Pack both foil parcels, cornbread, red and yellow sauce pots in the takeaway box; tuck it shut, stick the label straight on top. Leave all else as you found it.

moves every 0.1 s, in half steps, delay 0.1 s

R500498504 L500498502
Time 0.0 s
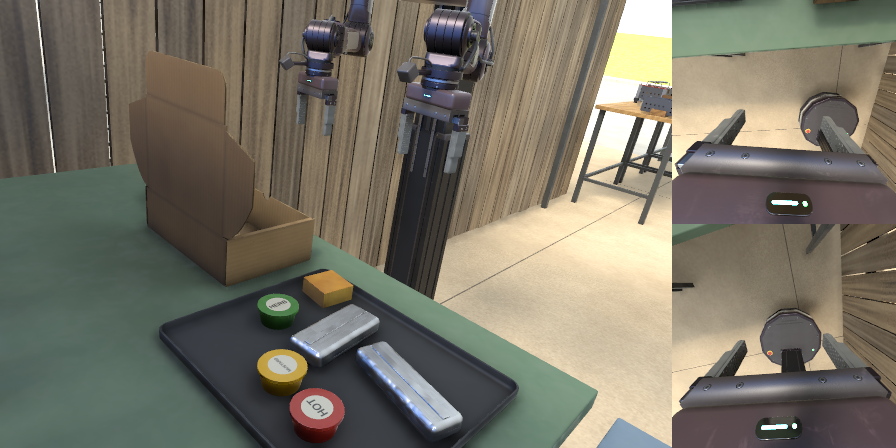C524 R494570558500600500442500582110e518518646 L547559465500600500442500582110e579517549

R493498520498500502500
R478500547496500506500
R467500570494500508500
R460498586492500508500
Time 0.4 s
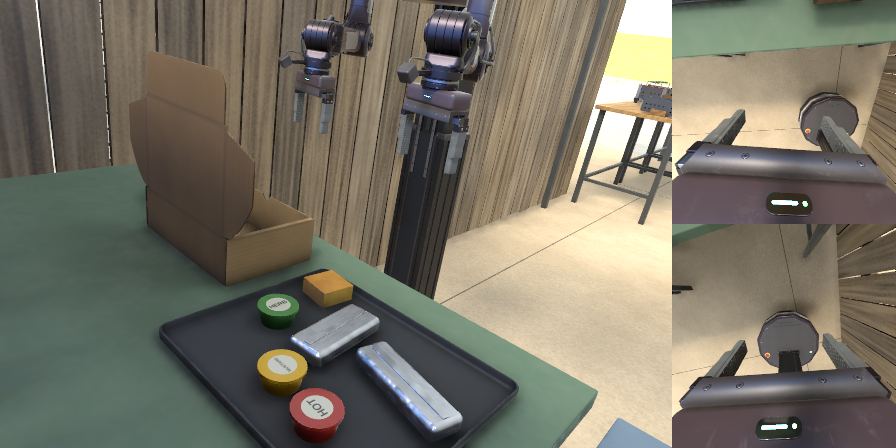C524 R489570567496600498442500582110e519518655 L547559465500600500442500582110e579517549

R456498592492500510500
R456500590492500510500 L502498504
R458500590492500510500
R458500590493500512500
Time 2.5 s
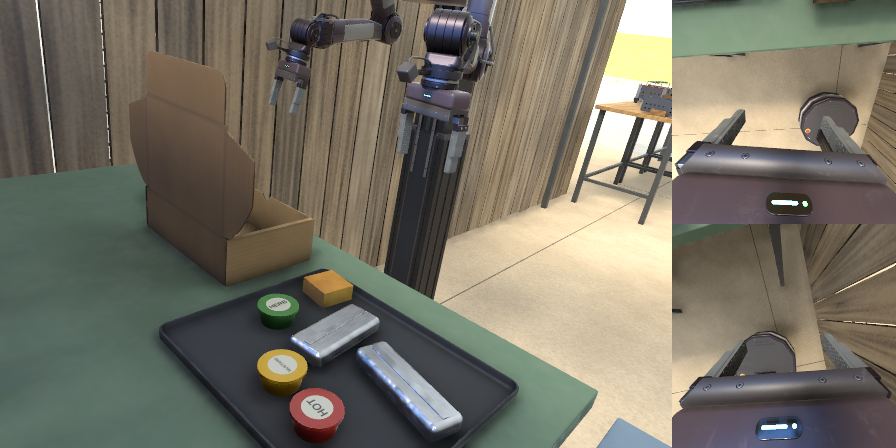C524 R469570611479597485442500582110e542508685 L547559465500600500442500582110e579517549

B503510495
B506519489
B509528484
B512537480
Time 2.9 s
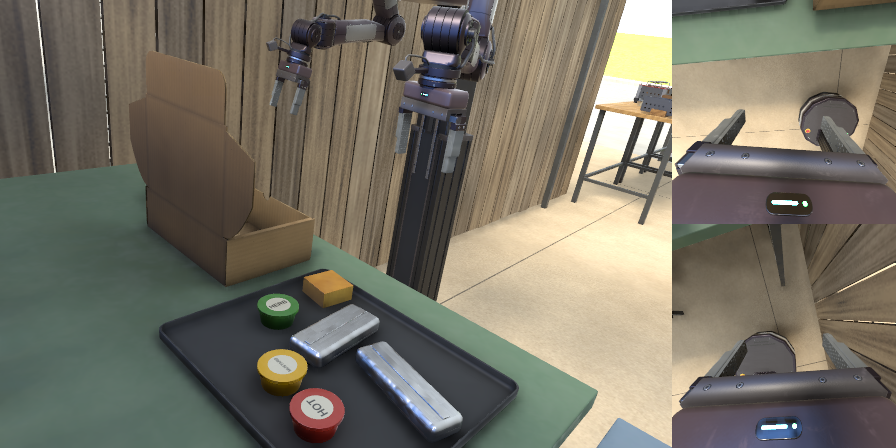C524 R471570607479597485445501583110e546508677 L545559459500600500445500583110e579517541

B514545477
B516550473
B518554470
B519556469
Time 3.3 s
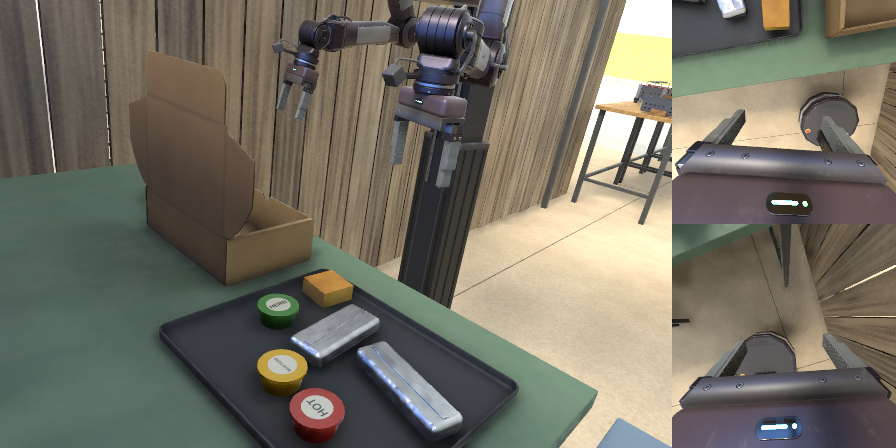C524 R477570592477597487452500588110e558508657 L539559438500600500452500588110e579517518

B519558469
B519557469
B518555469
B517552471
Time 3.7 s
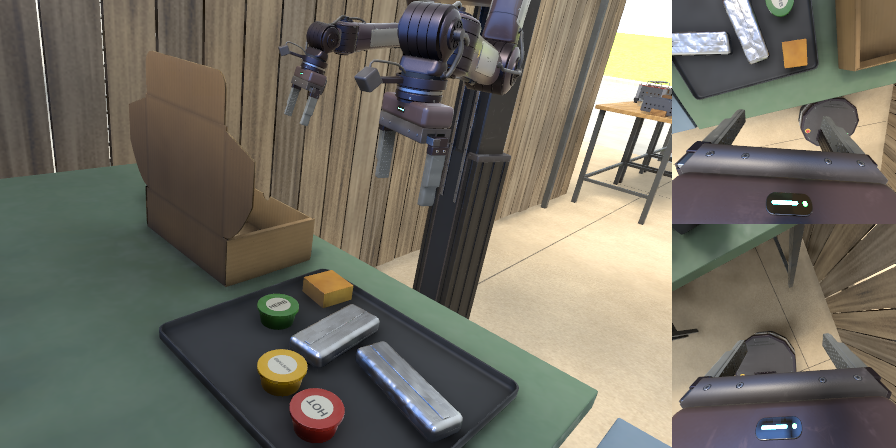C524 R482570575476597490460500592110e569508632 L529559416500600500460500592110e577517492

B515547475
B513540479
B510532482
B507524486
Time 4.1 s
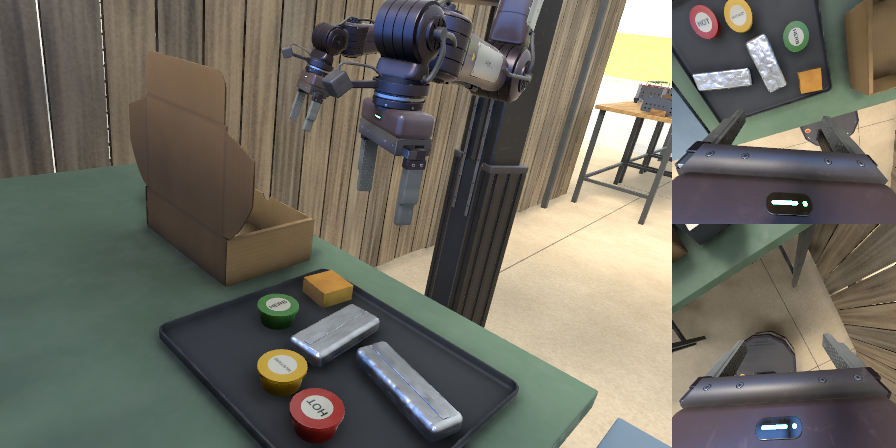C524 R485570562476597492467500594110e576508613 L520560400500600501467500594110e574517473

B504515492
B502506497
hold
hold
